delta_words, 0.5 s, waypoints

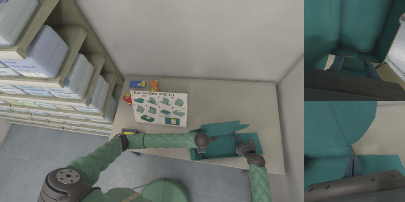R 333 1261 269, -18 62 76, 97 0 23, 2. L 84 1239 226, 0 100 4, 1 4 -100, 57. Base. Camera 1325, -17 89 42, 98 19 0

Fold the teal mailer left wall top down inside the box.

R down 1 tipaway 0 open 36 L down 5 near 1 tipaway 0 open 1
